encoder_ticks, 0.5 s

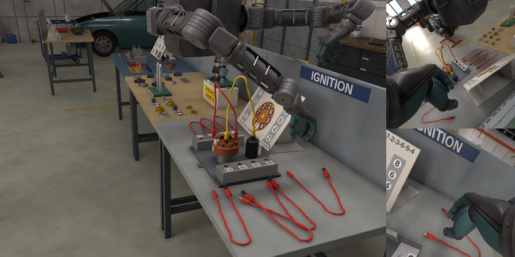R joints 94 6 -130 71 -30 25 133, 539 79 994, -13 4 -99, 27 96 0, 25, tips 15 27 124, 21 66 125, 4 67 125, -12 68 121. L joints 91 67 -81 100 -58 100 106, 435 319 1240, -5 19 -98, 42 89 15, 28, tips 15 -25 125, 21 -69 126, 4 -68 126, -12 -68 122. Torso joints 505. Base. Camera 1287 -873 1500, -78 50 -39, 53 85 2
3118,2122,565,2857,1708,2337,3557,25,15,27,124,21,66,125,4,67,125,-12,68,121,3082,2805,1126,3182,1384,3189,3257,28,15,-25,125,21,-69,126,4,-68,126,-12,-68,122,505,0,0,2048

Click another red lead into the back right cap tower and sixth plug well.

3117,2122,566,2857,1708,2336,3556,26,15,27,124,21,66,125,4,68,125,-12,68,121,3082,2804,1126,3181,1384,3190,3258,28,14,-24,125,21,-69,126,4,-69,126,-13,-69,122,505,0,0,2069
